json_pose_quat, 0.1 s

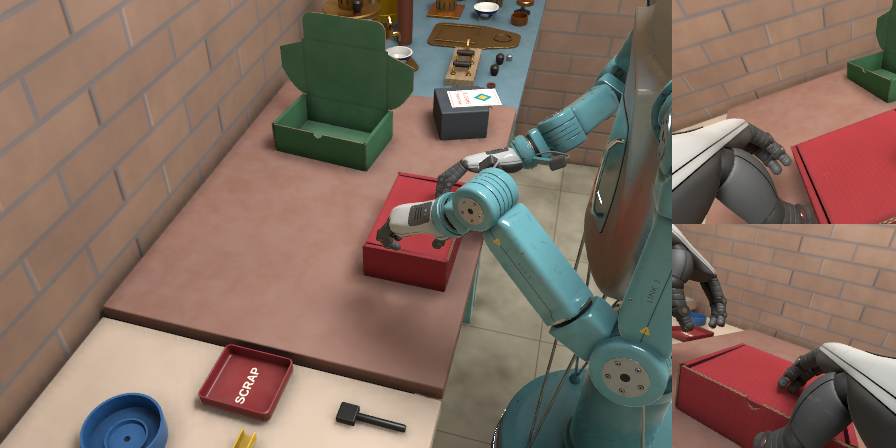R 362 -33 78, 26 50 -82, 95 2 31, 58, tips 15 11 124, 21 83 125, 4 86 125. L 411 133 127, 2 -42 -91, -100 -10 2, 50, tips 15 -15 125, 21 -79 126, 4 -79 125. Base. Camera 235 942 849, 28 -72 -64, -94 -33 -5
{"right": {"position": [0.362, -0.033, 0.078], "rotation": [0.074, -0.638, -0.711, -0.287], "gripper": 0.058, "thumb": [0.015, 0.011, 0.124], "index": [0.021, 0.083, 0.125], "middle": [0.004, 0.086, 0.125]}, "left": {"position": [0.411, 0.133, 0.127], "rotation": [0.153, 0.725, -0.654, 0.153], "gripper": 0.050, "thumb": [0.015, -0.015, 0.125], "index": [0.021, -0.079, 0.126], "middle": [0.004, -0.079, 0.125]}, "base": [0.000, 0.000, 0.000]}

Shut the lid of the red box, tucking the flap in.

{"right": {"position": [0.362, -0.035, 0.080], "rotation": [0.075, -0.635, -0.713, -0.287], "gripper": 0.055, "thumb": [0.015, 0.014, 0.124], "index": [0.021, 0.080, 0.125], "middle": [0.003, 0.084, 0.125]}, "left": {"position": [0.411, 0.133, 0.126], "thumb": [0.015, -0.014, 0.125], "middle": [0.004, -0.079, 0.126]}}
